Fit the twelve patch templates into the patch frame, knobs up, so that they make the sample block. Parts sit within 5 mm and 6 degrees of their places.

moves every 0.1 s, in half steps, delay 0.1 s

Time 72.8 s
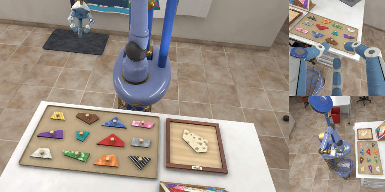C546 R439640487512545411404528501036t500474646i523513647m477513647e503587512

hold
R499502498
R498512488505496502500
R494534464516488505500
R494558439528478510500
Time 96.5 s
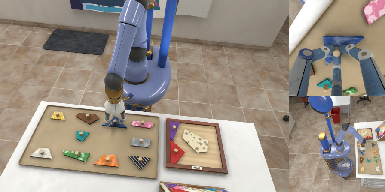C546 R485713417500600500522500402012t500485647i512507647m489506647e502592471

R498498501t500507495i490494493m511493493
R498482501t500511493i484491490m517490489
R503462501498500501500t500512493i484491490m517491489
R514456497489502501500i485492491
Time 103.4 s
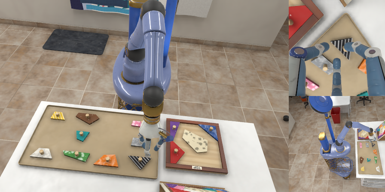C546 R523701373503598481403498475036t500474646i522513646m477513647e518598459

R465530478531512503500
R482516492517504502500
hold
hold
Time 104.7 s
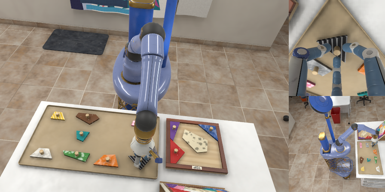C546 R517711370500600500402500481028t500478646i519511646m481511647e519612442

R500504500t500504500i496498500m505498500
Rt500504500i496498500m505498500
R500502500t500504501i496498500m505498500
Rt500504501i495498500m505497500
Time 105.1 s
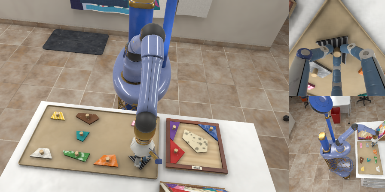C546 R517713370500600500402500481016t500484646i514508647m487508647e519612441

Rt500504500i496498500
Rt500503498i496498498m504497498
R500498500t500507496i490494494m510494494
R500482500t500512493i485491489m516491489
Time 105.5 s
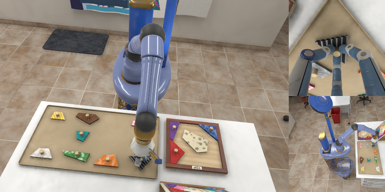C546 R517713370500600500402500481011t500486647i512507648m489507648e519612441

R501462502496500500500t500513493i484491489m516491489
R505454504486492499500
R509456504474480498500i485492491
R519458506462464502500
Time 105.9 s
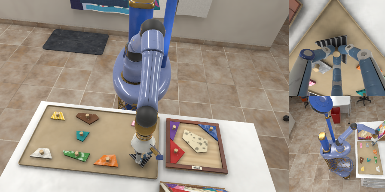C546 R518708370500600497402500480008t500487646i511506646m490506646e518608446

R529458507453448505500
R539464508449434512500
R542474506452426520500
R546486505464422526500
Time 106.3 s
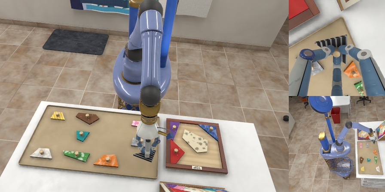C546 R524698370505593464417484447008t500487646i511506646m490506646e515597462

R548492504476424531500
R545496503484426534500
R545498503490426535500
R545500503491426537500
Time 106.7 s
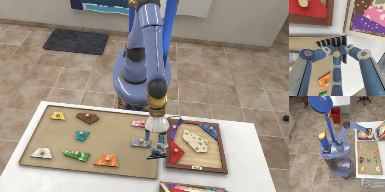C546 R534696371511585449464456418008t500487646i511506646m491506646e513594467

R547500502491428537500
R547500502491428537500
R545500503489426538500
R544500501489426538500
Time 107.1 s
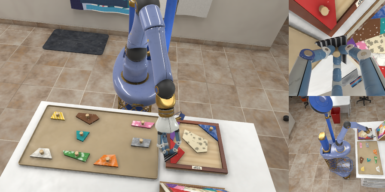C546 R544696371515585450526448419008t500487646i511506646m491506646e512594465

R547500502489428538500
R547502502493428538500
R546504500501426538500m514490491
R545510498513424541500
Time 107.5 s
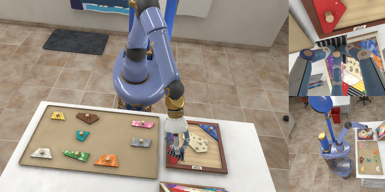C546 R554696372518586453577458452008t500487646i511506646m491506646e512596462

R546516497528424542500
R541522496536432537500
R532524496540444531500
R521522497536462524500
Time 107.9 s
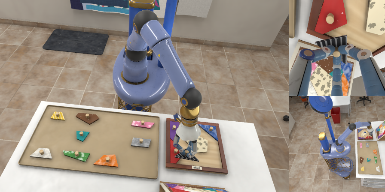C546 R564700372511597477599489499008t500487646i511506646m490506646e512606447

R512522498529478516500
R506528499516490509500
R503530501
R499518503
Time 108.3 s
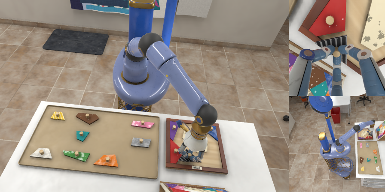C546 R567705373500600500598500518008t500487646i511506646m490506646e519620435

R498506501
hold
hold
R500500500
R502502499501504502500
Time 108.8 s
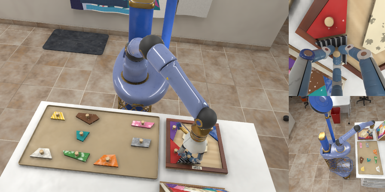C546 R567708373500600500598500518008t500487646i511506646m490506646e519620435

R502504499501510502500
R503506501
R501506502
R500508500
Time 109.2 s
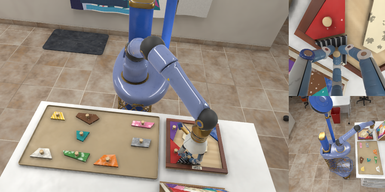C546 R567708373499600500599501514008t500487646i511506646m490506646e520621434

R497510499
R496508497
R494506497
R496506497
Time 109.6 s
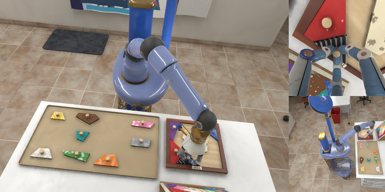C546 R567711372499600500599501514008t500487646i511506646m490506646e520622434

R498506501
R500504500
hold
hold
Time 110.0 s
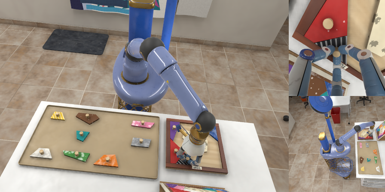C546 R566712372499600500599501514008t500487646i511506646m490506646e520622433

Rt500509495i489493493m511492493
R500498500t500503498i496498498m504497498
Rt500499500i501500500m499500500
R500496500t500499500i501501500m499501500
R500496500t500499500i501501500m498501500
R500492500t500498500i502501500m498501500
R500478500t500494500i505503500m494503500
R497462499499502498500t500489500i509506500m490506500
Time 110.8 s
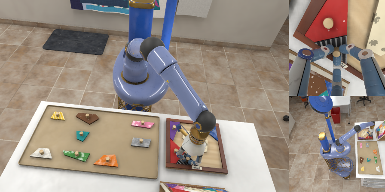C546 R566711372499600500599501514013t500484646i513507646m488507646e520622434

R485456501488508495500t500491500
R468458504475516488500t500495500
R439460506464528481500i503502500
R413466507458542477500
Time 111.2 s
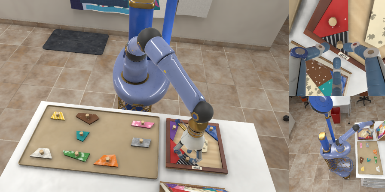C546 R563702372503599491600497508034t500474646i521512646m479512646e515613440

R388474509458554473500m499500500
R375482509461562471500
R367490507474566473500
R368494504487566475500
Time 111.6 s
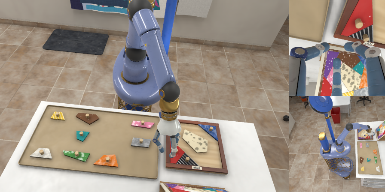C546 R541696372511590457593475473036t500474646i522513646m478513647e505596461

R367498502496564480500
R367500502501564481500
R367500502501564481500
R368500501500564479500
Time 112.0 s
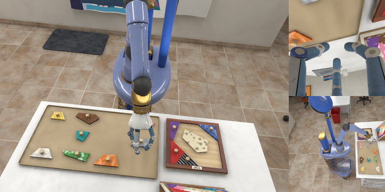C546 R515695372504586449569460440036t500474646i522513646m477513647e501592469

R368500501503566480500
R366502501509566479500
R367510498522566479500
R368520497537564475500
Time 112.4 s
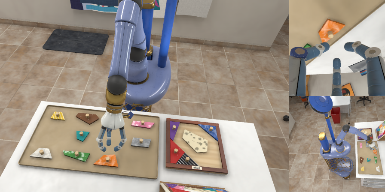C546 R486696372493587451525454415036t500474646i522513646m477513647e495593468

R382534496544560476500
R400544496548550479500
R430540497541536482500
R456532499528522489500
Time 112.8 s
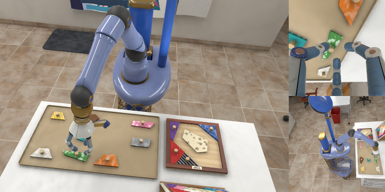C546 R457703372495599486472486405036t500474646i522513646m477513647e485606450

R480516502513510495500
hold
hold
R502500499500500500500
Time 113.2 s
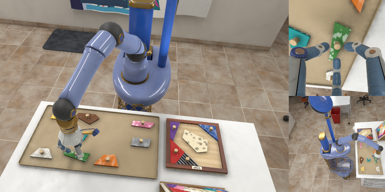C546 R451707372500600500462500408036t500474646i522513646m477513647e480615443

hold
hold
R502508499t500503500i498499500m502499500
R502518499t500505500i496498500m504498500
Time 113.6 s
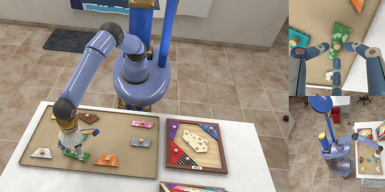C546 R451707372500600500462500408036t500474646i522513646m477513647e480615442

R502524499m504498500
R503522501t500505500i496498500m504498500
R503514501t500505500i496498500m504498500
R500508500t500505500i496498500m504498500
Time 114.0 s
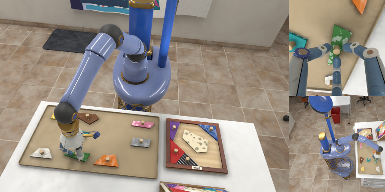C546 R452712372500600500462500408027t500479646i519511646m481511647e480616441

R500504500t500505500i496498500m504497500
R500502500t500505500i496497500m504497500
Rt500505500i496497500m504497500
R500500500t500505500i496497500m505498500
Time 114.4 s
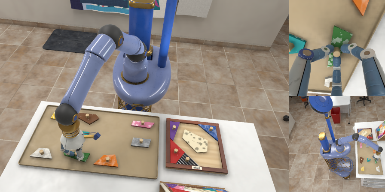C546 R452713372500600500462500408016t500485647i514509646m485508647e480616441

Rt500503500i496497500m505498500
Rt500503498i496498497m505498497
R500498500t500507495i490494493m511494493
R500482500t500512493i484491489m516491489
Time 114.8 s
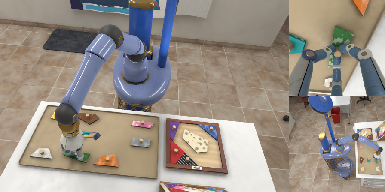C546 R452713372500600500462500408011t500488647i513507647m488507648e480616441

R503462501498500501500
R514456501488500507500
R531456503475498509500
R561450503463496511500m515491491
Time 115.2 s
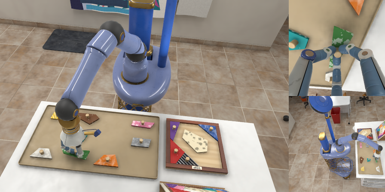C546 R453707372498600496462496408008t500490645i512506646m489506646e482612444

R584448504455496513500
R609456504451494511500
R626470501455492504500
R631484501467492498500i484493492
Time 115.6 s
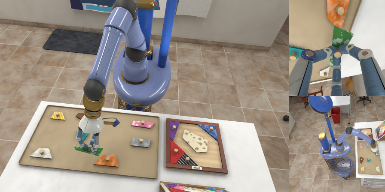C546 R470697372490593465466463413008t500490645i512506645m489506646e494596462

R630492500482490492500
R631496497492490489500
R629500498498490488500
R629500498499490487500
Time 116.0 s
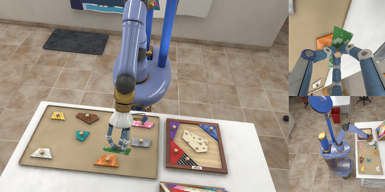C546 R499694372497586449470450419008t500490645i511506646m489506646e503592470

R629500498499490487500
R631500497499490487500
R631500497500490488500
R631500497502490487500
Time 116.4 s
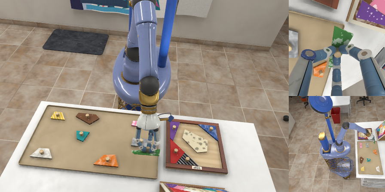C546 R527694372508586449471453417008t500490645i511506646m489506646e510593469

R628500496503490489500
R628502496509490491500
R631506497515490494500
R631514494527492503500
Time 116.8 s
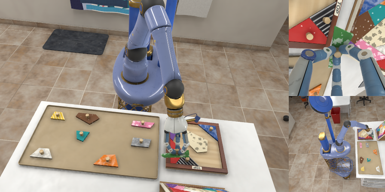C546 R556695371518587453474458413008t500490645i511506646m489506646e518596464

R628520492539494513500
R613524490545494519500
R591526491544496522500
R561526494536498519500
